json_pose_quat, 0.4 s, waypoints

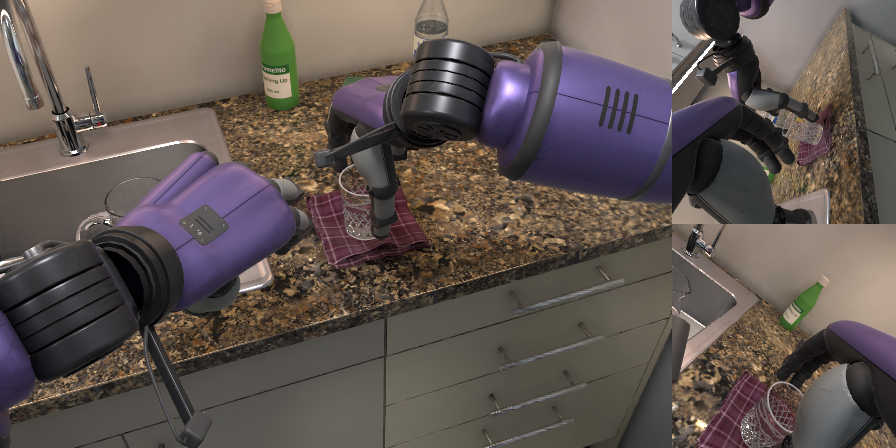R 869 24 78, 16 1 -99, 98 9 16, 114, tips 26 9 218, 41 150 220, 11 149 219, -17 71 109, -38 69 98. L 712 214 123, 57 1 -82, -48 81 -32, 73, tips 26 -32 217, 42 -131 219, 11 -132 219, -18 -70 115, -38 -68 104. Camera 113 202 713, 73 -13 -67, -21 -98 -4
{"right": {"position": [0.869, 0.024, 0.078], "rotation": [0.055, 0.671, 0.738, 0.058], "gripper": 0.114, "thumb": [0.026, 0.009, 0.218], "index": [0.041, 0.150, 0.220], "middle": [0.011, 0.149, 0.219], "ring": [-0.017, 0.071, 0.109], "little": [-0.038, 0.069, 0.098]}, "left": {"position": [0.712, 0.214, 0.123], "rotation": [0.288, -0.293, 0.908, -0.086], "gripper": 0.073, "thumb": [0.026, -0.032, 0.217], "index": [0.042, -0.131, 0.219], "middle": [0.011, -0.132, 0.219], "ring": [-0.018, -0.070, 0.115], "little": [-0.038, -0.068, 0.104]}}

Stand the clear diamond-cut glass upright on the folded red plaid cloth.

{"right": {"position": [0.869, 0.024, 0.079], "gripper": 0.110, "thumb": [0.026, 0.014, 0.218], "index": [0.041, 0.151, 0.220], "middle": [0.011, 0.150, 0.219], "ring": [-0.017, 0.070, 0.115], "little": [-0.037, 0.068, 0.105]}, "left": {"position": [0.712, 0.213, 0.123], "index": [0.041, -0.132, 0.220], "ring": [-0.018, -0.070, 0.116], "little": [-0.037, -0.068, 0.104]}}
